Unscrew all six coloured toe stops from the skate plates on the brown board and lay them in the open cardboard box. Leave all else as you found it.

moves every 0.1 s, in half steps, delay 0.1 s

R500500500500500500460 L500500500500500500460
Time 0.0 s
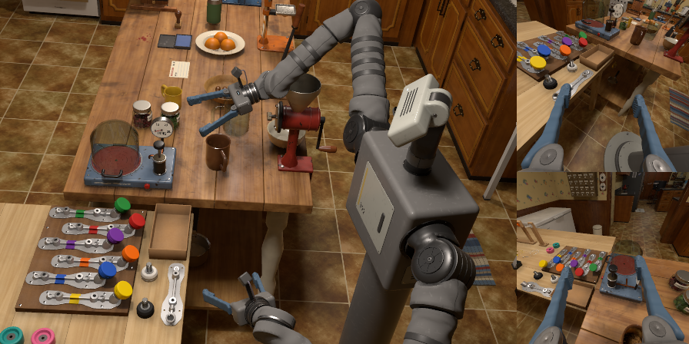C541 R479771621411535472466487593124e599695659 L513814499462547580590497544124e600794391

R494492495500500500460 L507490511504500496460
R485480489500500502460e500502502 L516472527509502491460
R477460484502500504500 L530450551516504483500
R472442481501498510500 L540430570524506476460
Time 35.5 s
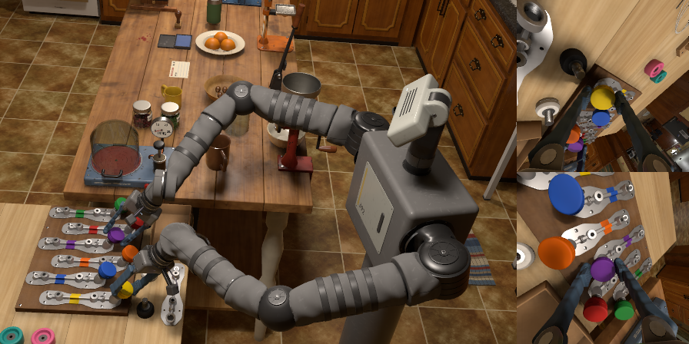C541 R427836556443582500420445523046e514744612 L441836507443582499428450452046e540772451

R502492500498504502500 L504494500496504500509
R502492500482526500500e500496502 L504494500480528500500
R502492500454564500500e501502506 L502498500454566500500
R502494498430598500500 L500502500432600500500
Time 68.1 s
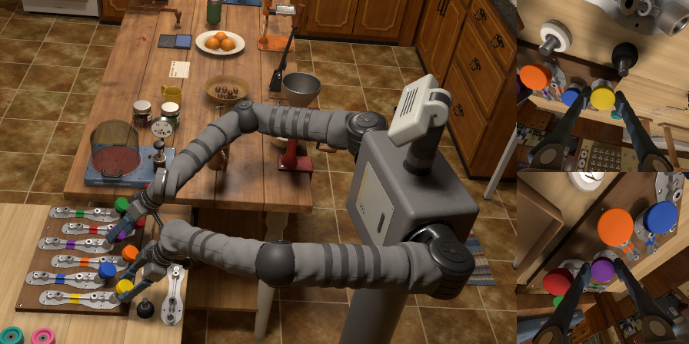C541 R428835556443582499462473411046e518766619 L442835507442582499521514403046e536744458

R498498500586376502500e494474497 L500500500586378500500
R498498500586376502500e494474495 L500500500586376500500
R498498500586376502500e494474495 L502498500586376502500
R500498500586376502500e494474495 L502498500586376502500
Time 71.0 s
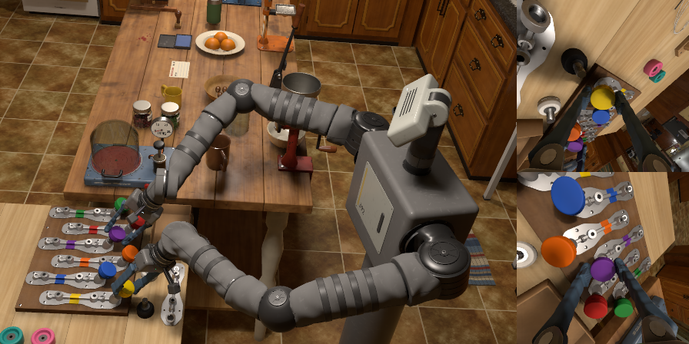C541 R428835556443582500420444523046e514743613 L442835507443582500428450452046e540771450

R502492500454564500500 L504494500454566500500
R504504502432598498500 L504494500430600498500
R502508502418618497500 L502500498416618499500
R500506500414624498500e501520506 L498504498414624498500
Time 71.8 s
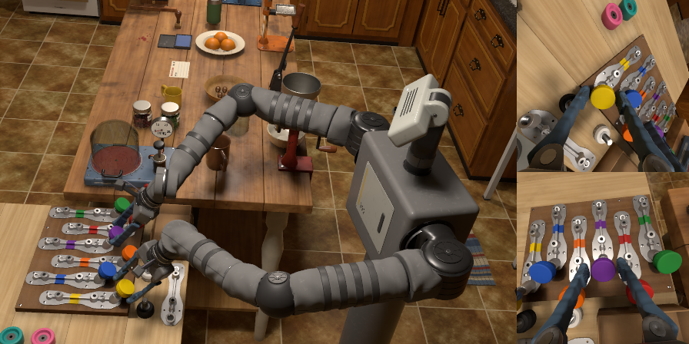C541 R428834556443582499502502600056e515748615 L442834507443582499447463576055e538760451

R498502500414624498500e503520506 L500500500412624498500
R498502500414626498500e504520504 L500500500412626498500
R500502500414626500500e504520504 L500500500412626498500
R500502500412626500500e503524506 L500502500414626498500
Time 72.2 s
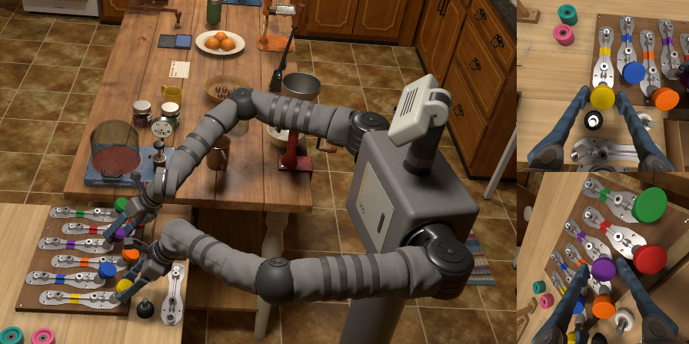C541 R428834556443582499565546561056e515752617 L442835507443582499515512598055e537753453

R500502500412626500500e505524508 L498500500414626498500
R500500500412626498500e503524506 L498500498412624498500
R498500500412626498500e503524506 L500500500412624498500
R500500502412626498500e505524507 L500500500412626498500
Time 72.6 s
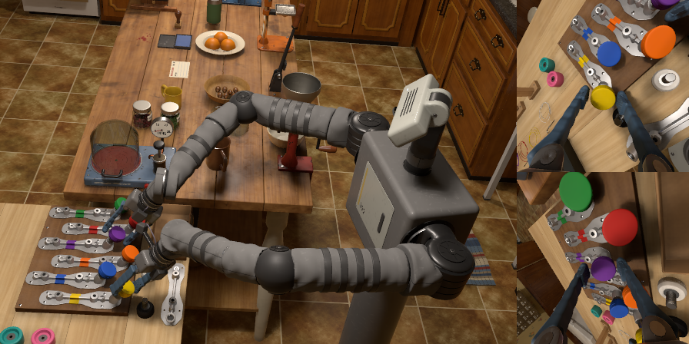C541 R428835555443582499580555475056e516756618 L442835507442582499572551546055e536747457

R500500502412626500500e505524507 L500500500412626498500e499482510
R500500500412626500500e505524507 L500500500412626498500e500492504
R500500500412624500500e506524505 L500500500414624498500e500496500
R500500498412624498500e506526503 L500500500414624498500e500502496
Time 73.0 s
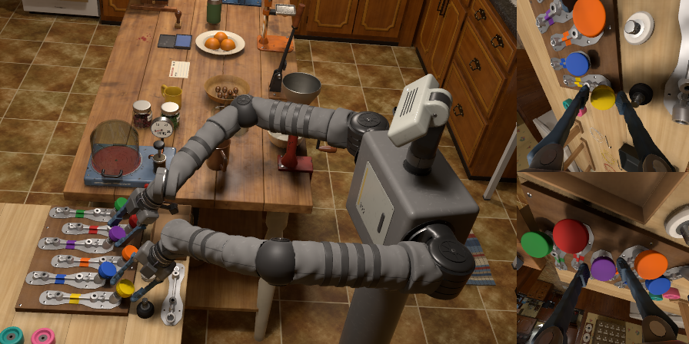C541 R428835556443582499534523409056e517760619 L442835507442582499575553459055e536743459

R500500500412624498500e506526503 L500500500412626498500e500498500
R500500500412626498500e506526501 L500500500412626498500e500500498
R500500500412626498500e506526501 L500500500412626498500e500496502
R500500500412626500500e506526501 L500500500412626500500e500500500
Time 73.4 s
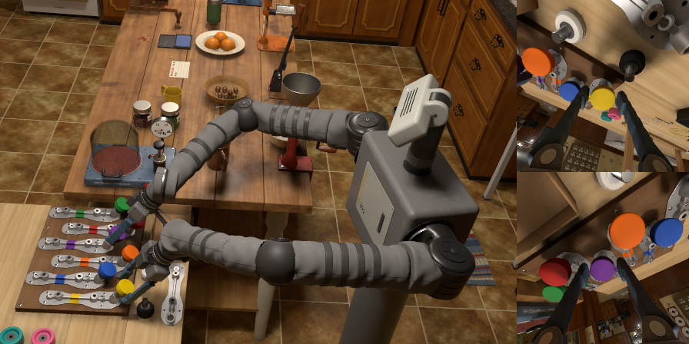C541 R428835556443582499463473411056e518764619 L442835507443582500521514403055e536743459

R500502500412626500500e506526501 L500500500412626500500e500494504
R500500500428604500500 L500500500428604500500
R500500500456564500500 L500498500454564500500
R500500500480528500500
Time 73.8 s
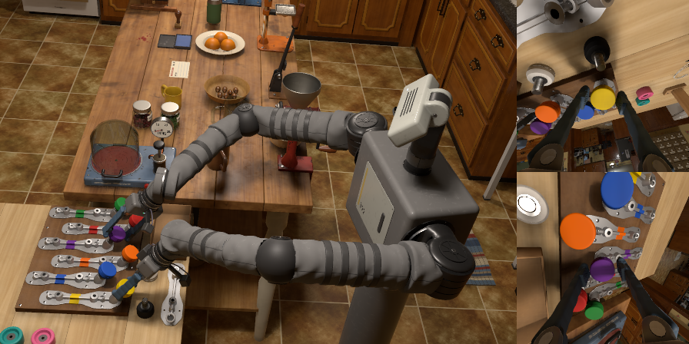C541 R428835556443582499421445473056e519768619 L442835507442582500457469415055e536742459

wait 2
R500500500
R500500500500500500481 L500502500500500500482
R500500500502498500500 L500502500502498500500
R500500500504494500500 L500500500504494498500
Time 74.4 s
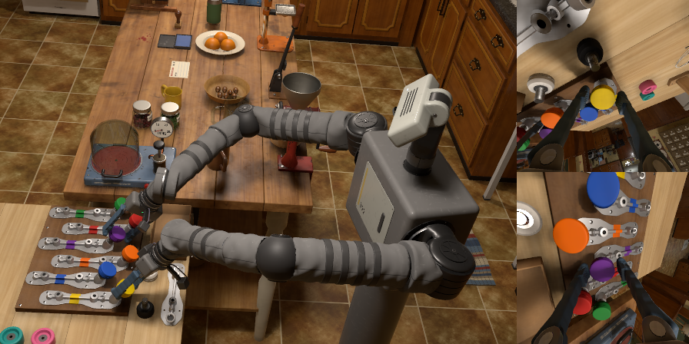C541 R428835556443582499420443481056e519769619 L442835507442582499451465420055e536741460

R500500500510486501500 L500500500510486499500
R500500500520472500500 L500500500520472500500
R498498500542442502500 L500500500542442502500
R498498500564410502500 L500500500562410501500
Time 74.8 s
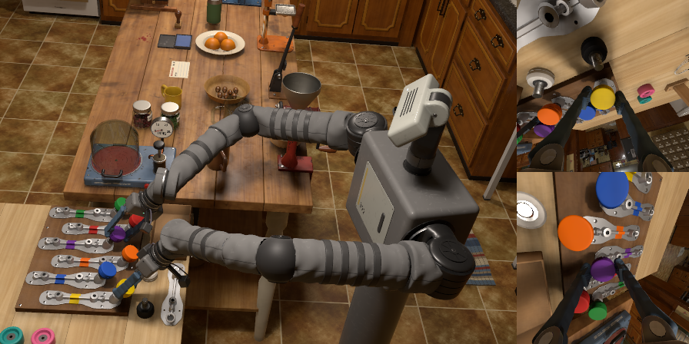C541 R428835556443582499422445468046e519769619 L442835507443582500460471413046e536742460

R498498500578390501500e494474497 L500500500578390501500
R498498500584380501500e492470497 L500500500584380501500
R498498500586378502500e492470497 L500500500586378500500
R498498500586376502500e494472497 L500500500586378500500
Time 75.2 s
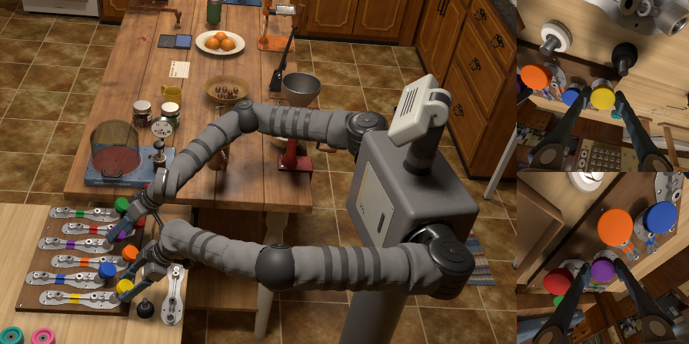C541 R428835556443582499462473411046e518765619 L442834507442582499521514403046e536745457

R498498500586376502500e494474497 L500500500586378502500
R498498500586376502500e494474497 L500500500586376502500
R498496500586376502500e494474495 L500500500588376502500
R498496500586376502500e494474495 L502500502588376502500
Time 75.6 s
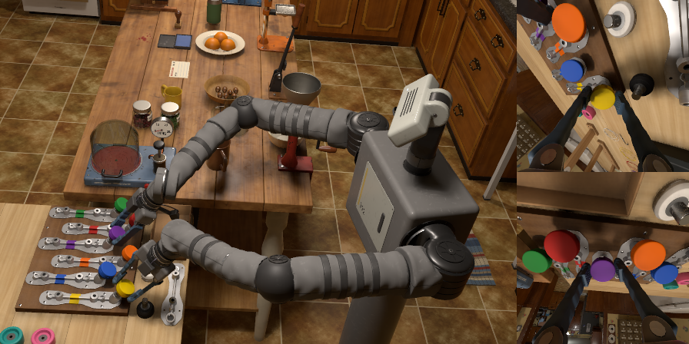C541 R428835556443582499532521408046e517761619 L442834507442582499574552457046e537751454

R500496500586376502500e496474496 L502498502586378502500
R500496500586376502500e496474496 L502498502586378502500
R500496500586376502500e496474496 L502498502586378502500
R500494500586376502500 L502498502586378502500
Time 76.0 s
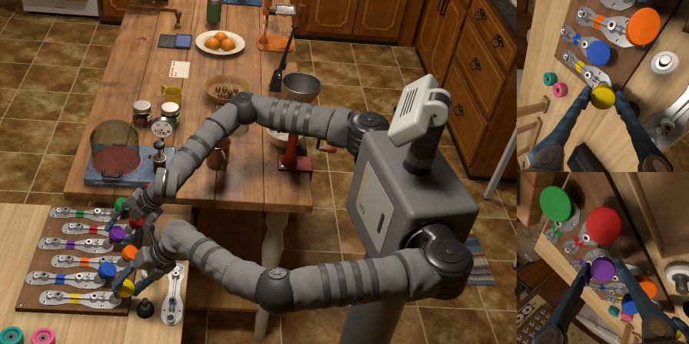C541 R428835556443582499579555471046e516757618 L442835507443582499574552542046e537758451

R500494500586376502500 L502496500586376502500
R500494500586376502500 L502496500586376502500e507530495
R500494500586376502500 L502496500586376502500e504514496
R502494500586378502500 L502496500586376502500e500500496
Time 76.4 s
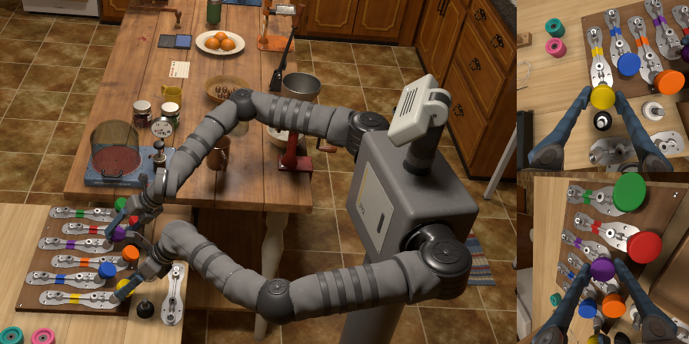C541 R428835556443582499568548556046e516753617 L443835507443582499520515597046e539765450

R502494500586378502500 L502494500586376502500e500494496
R502492500586376502500 L502494500586376502500e500498496
R502492500586376502500 L502494500586376502500e500498496
R502492500586376502500 L502494500584376501500e500498496
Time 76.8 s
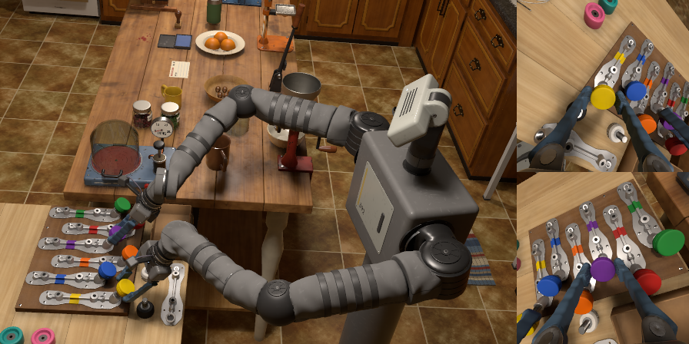C541 R428835556443582499508506599046e515749616 L443834507443582500451467581046e539766450

R502492500586376502500 L502494500584376501500e500496498
R502492500586376502500 L504494498584376501500e502506496
R502492500586376502500 L504494498586376502500e506522497
R502492500580384501500 L504494498582384501500
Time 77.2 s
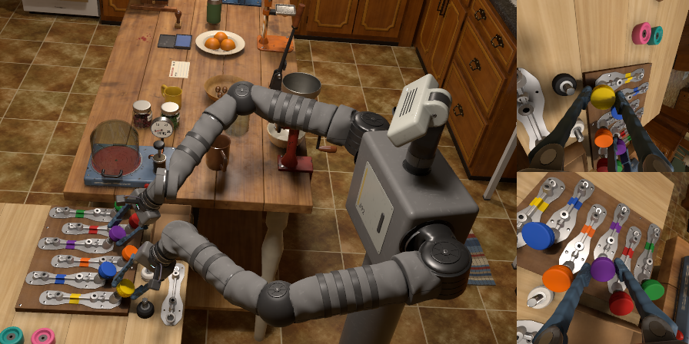C541 R429835556443582500442460571046e515746614 L442834507443582500418443506046e539766450

R502492500558416501500 L504494498558416499500
hold
hold
L504494498502496500500
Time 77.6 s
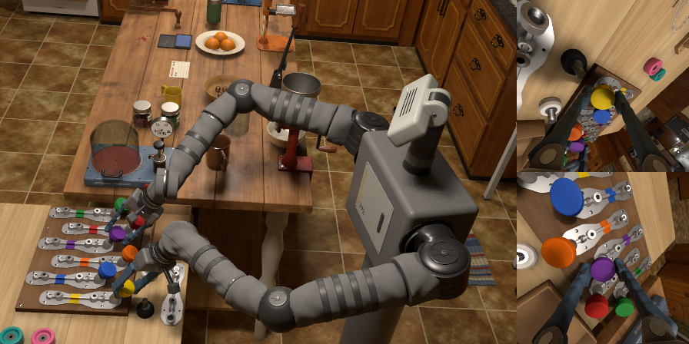C541 R429835556443582500420444524046e514743613 L442834507443582500428449453046e540771450

hold
L504494498500500500500
hold
R502492500498500500510 L504494498498502500510
R502492500498504500500 L504494498496504500509
R502492500480526500500 L504494498480528500500
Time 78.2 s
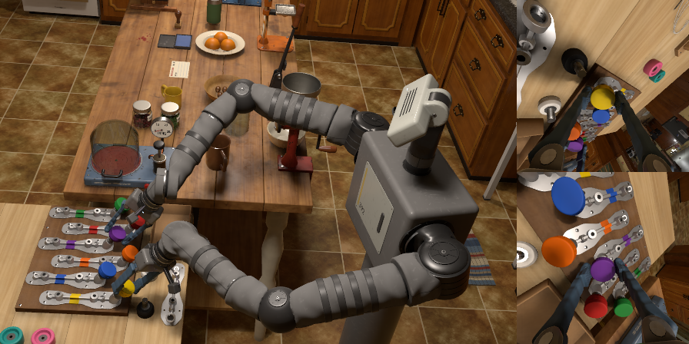C541 R429835556443582500420444523046e514743613 L442834507443582500428450452046e540772450

R502492500454564500500 L504496500454566500500
R502496500430598500500e503510508 L500502500430600498500
R502508500418618497500 L498502502418618499500
R502506498414624498500 L498502500414624498500
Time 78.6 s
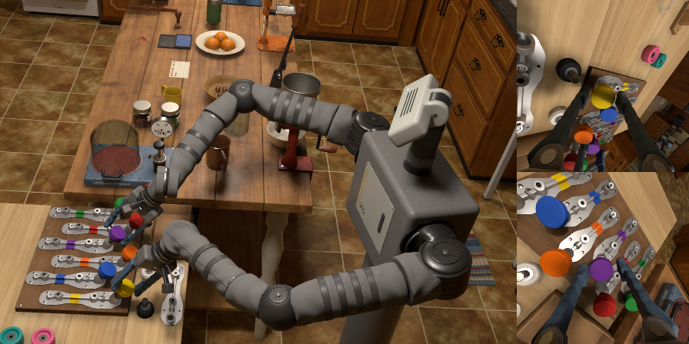C541 R428833556442582499432453556056e515744614 L443834507443582499419443487055e539768449

R502506500412626498500 L500502498414624498500
R500504500412624498500 L500502500412624498500
R500502502412624498500 L498500498412626498500
R500502500412626498500e503520506 L498500500412626498500
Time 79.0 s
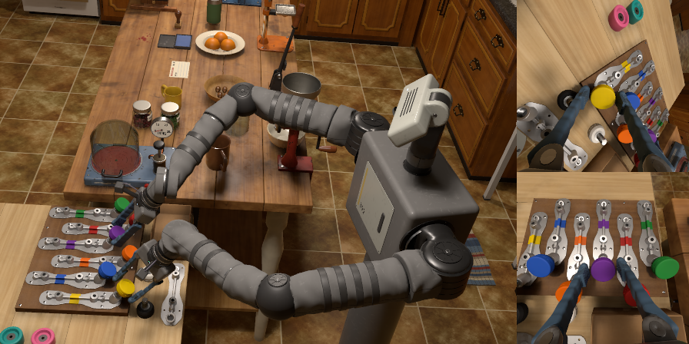C541 R429834556443582499493496600056e515748616 L443834507443582499440458568055e538760450

R498502500414626498500e502518504 L498500500412626498500
R498502498414626500500e502520504 L500500500412624498500
R498502500414626500500e503522506 L500502498412624498500
R500502502412626500500e505524508 L500502500414626498500
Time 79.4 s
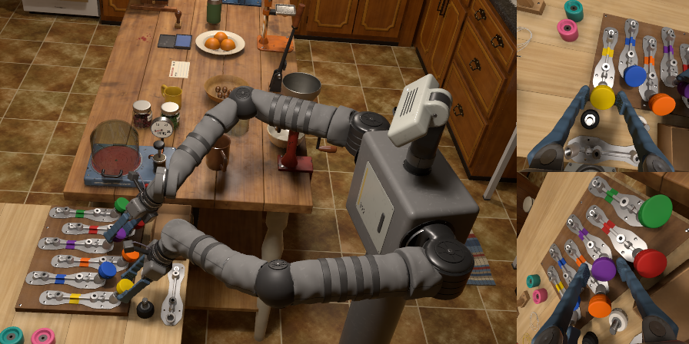C541 R428834556443582499559542569056e515751617 L442834507443582499506506600055e537753453

R500500500412626498500e505524508 L500500500414626498500
R500502500412626498500e505524507 L498500500412626498500
R500500500412626498500e503524506 L500500500412626498500
R500502502412626500500e505524507 L500500500412624498500
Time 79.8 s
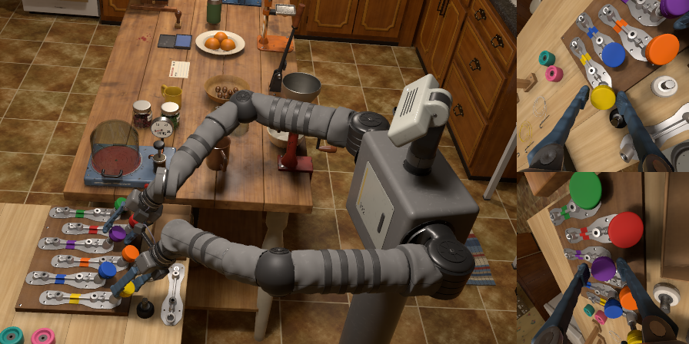C541 R428834556443582499581557486056e516756618 L442834507442582499568548556055e536747456

R500500500412626500500e505524507 L500500498412624498500e499480512
R500500500412624500500e506524505 L502500500412626498500e499488508
R500500500412624498500 L500500500412626498500e500498500
R500500500412624498500 L500498500412626498500e500500498
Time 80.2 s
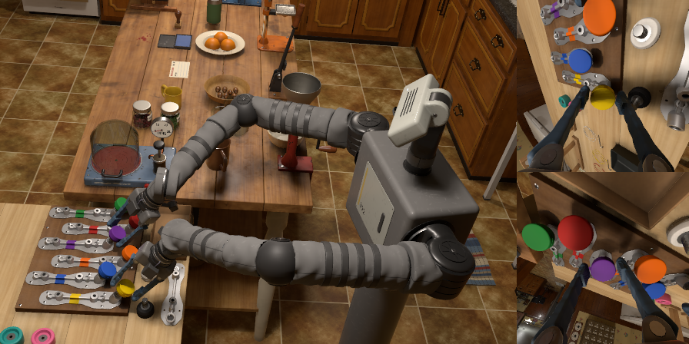C541 R428834556442582499542529414056e517760619 L442834507442582499578555470055e536743459

R500500500412626498500 L500500500414624498500e500500500
R500500500412626498500 L500500500414624498500e500500500
R500500500412626500500 L500500500412626498500e500498502
R500500500412626500500 L500500500412626500500
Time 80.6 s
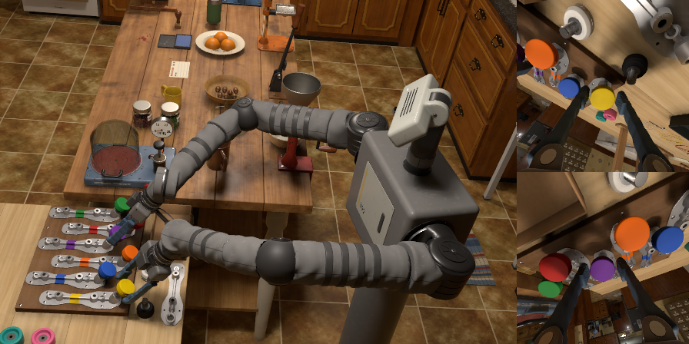C541 R428834556443582499471479406056e518764619 L442834507442582500530521407055e536742459

R500500500412626500500 L500500500412626500500
R500500500428604500500 L500500500428604500500
R500500500456564500500 L500500500454564498500
R500500500480528500500
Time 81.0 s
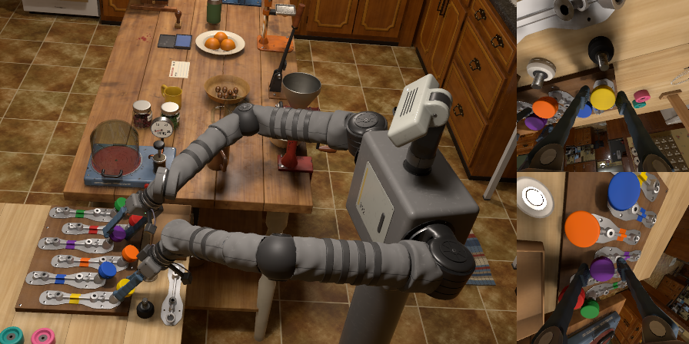C541 R428834556443582499423446467056e519769620 L443834507442582500461473412055e536740460

hold
R500500500
hold
R500500500500500500481 L500500500500500500482
R500500500502498500500 L500500500502498500500
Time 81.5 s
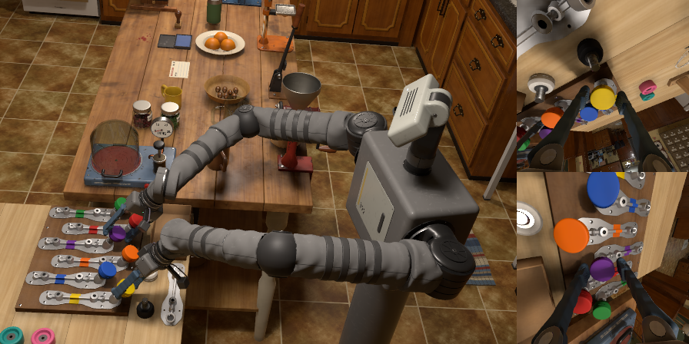C541 R428834556442582499420443481056e519770620 L442834507443582499451465420055e536740461

R500500500504494500500 L500500500504496500500
R500500500510486501500 L500500500510486501500
R500500500520472500500 L500500500520472502500
R498498500542442500500e494480499 L500500500542442500500e499518484
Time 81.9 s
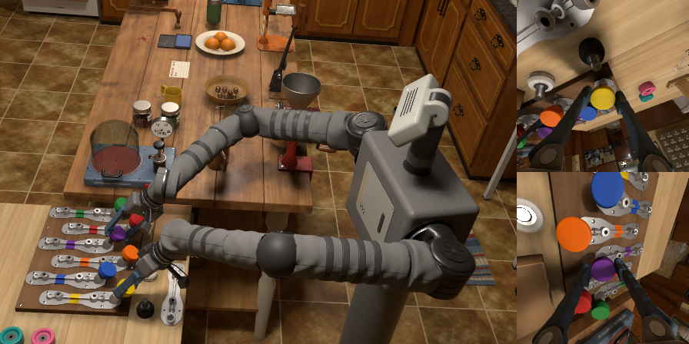C541 R429835556443582499421444475046e519770620 L442834507443582500455468417046e536740461

R498498500562410501500e494474499 L500500500562410501500e500534472
R498498500578388501500e494470499 L500500500578388501500
R498498500584380501500e494472497 L500500500584380501500
R498498500586378502500e494474497 L500500500586378500500
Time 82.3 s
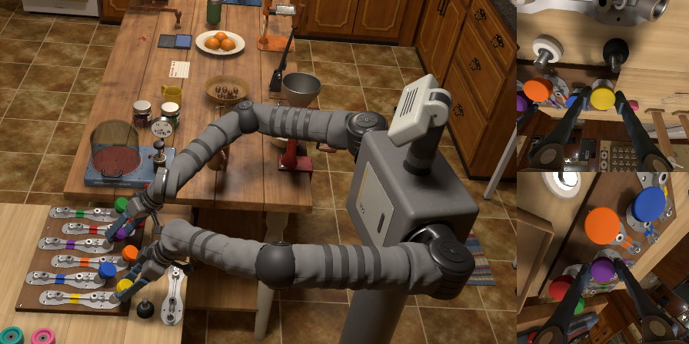C541 R429834556443582499448463424046e518766620 L442834507442582500503502400046e536744457

R498498500586376502500e494474497 L500500500586378500500
R498498500586376502500e494474497 L500500500586378500500
R498498500586376502500e494474495 L500500500586376502500
R498498500586376502500e494474495 L500500500586376502500e503530488
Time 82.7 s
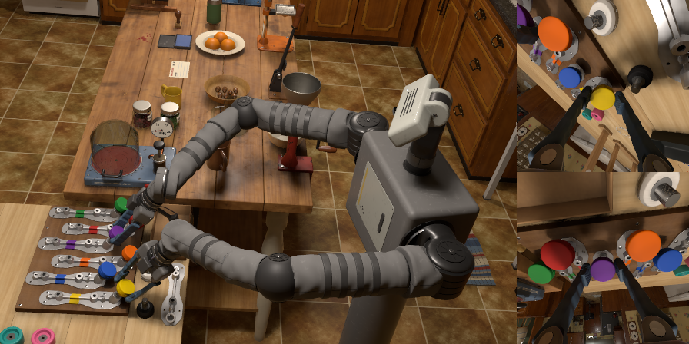C541 R429834556443582499515509402046e517762619 L442834507442582499565545438046e536750454

R500498500586376502500 L500498500586376500500
R500496500586376502500 L502498500586378500500
R500496500586376502500 L502498500586378502500
R500496500586376502500 L502498500586378502500
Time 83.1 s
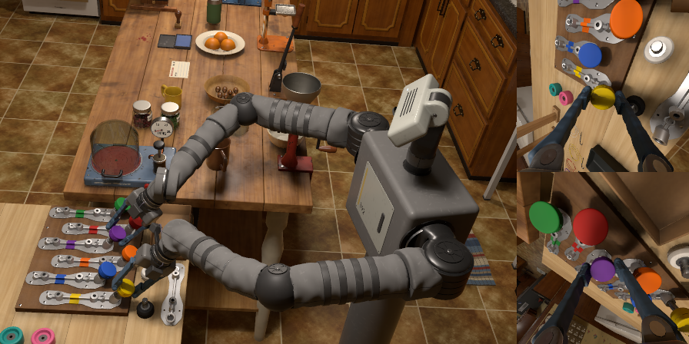C541 R429834556443582499572549451046e517758619 L443834507443582499580556522046e537756452

R500496500586376502500e495472493 L502496500588376502500
R500496500586376502500e495470493 L502496500588376502500
R500494500586376502500e495470493 L502496500586376502500e507534493
R500494500586376502500e497474494 L502496500586378502500e505518494
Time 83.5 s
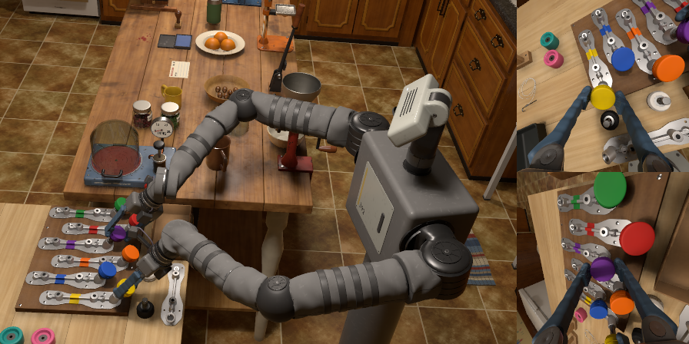C541 R429834556443582499577553536046e516754618 L443834507443582499536527589046e538763450

R500494500586376502500e497476494 L502494500586378502500e502504496
R500494500586376502500e497474494 L502494500586376502500e500498496
R502492500586376504500e497474494 L502494500586376502500e500496496
R502492500586376504500 L504494500586376502500e500500496
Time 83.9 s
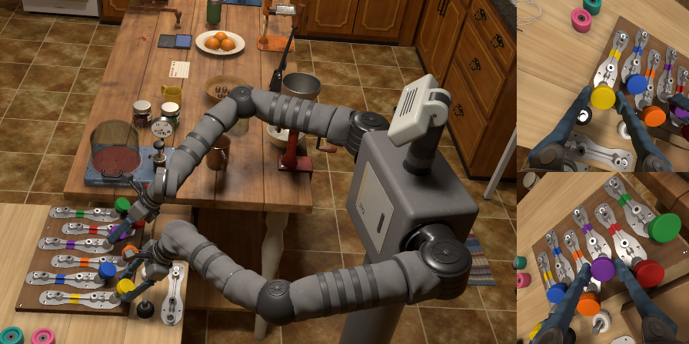C541 R429834556443582499526518595046e515750616 L443834507443582499467478592046e539766450

R502492500586376504500 L504494500586376502500e500500496
R502492500586376502500 L504494500586376502500e500498496
R502492500586378502500 L504494500586378502500e498492496
R502492500584378501500 L504494500584378501500e502504496
